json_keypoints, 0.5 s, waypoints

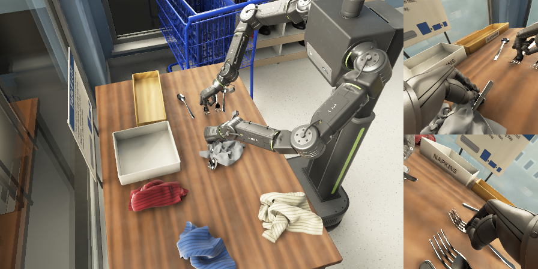R 515 -219 815, 15 15 -98, 99 1 15, 0, tips 18 37 67, 15 39 104, 5 36 62, -9 34 55, -19 32 51. L 539 -17 839, -16 -39 -91, -91 42 -2, 0, tips 14 -37 103, 22 -40 105, 4 -39 106, -11 -38 102, -23 -39 91. Base. Camera 789 919 1906, -14 -66 -74, -97 24 -3
{"right": {"points": [497.5, -236.1, 932.0, 505.6, -218.7, 813.1, 525.3, -218.6, 816.2], "thumb": [18.0, 37.3, 67.2], "index": [14.6, 39.1, 104.2], "middle": [5.2, 36.3, 62.4], "ring": [-8.8, 33.7, 55.5], "little": [-18.8, 32.2, 50.6]}, "left": {"points": [558.3, 29.4, 947.3, 529.5, -13.2, 838.4, 547.7, -21.6, 838.7], "thumb": [14.2, -36.7, 103.4], "index": [22.1, -39.7, 104.7], "middle": [4.0, -38.6, 105.6], "ring": [-10.7, -38.0, 102.2], "little": [-22.8, -39.0, 91.2]}, "base": [0.0, 0.0, 0.000]}

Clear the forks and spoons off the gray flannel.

{"right": {"points": [497.0, -240.1, 939.2, 504.4, -223.0, 820.3, 524.2, -223.0, 823.2], "thumb": [17.9, 37.9, 67.7], "index": [13.6, 44.0, 105.1], "middle": [5.1, 36.2, 62.9], "ring": [-8.8, 33.7, 55.4], "little": [-19.2, 32.9, 51.4]}, "left": {"points": [559.4, 28.7, 947.0, 529.8, -13.3, 838.1, 548.5, -22.2, 838.4], "thumb": [14.3, -51.2, 97.1], "index": [15.9, -29.6, 100.5], "middle": [4.3, -32.7, 102.2], "ring": [-10.6, -38.7, 102.1], "little": [-22.6, -38.9, 91.3]}, "base": [0.0, -0.1, 0.000]}
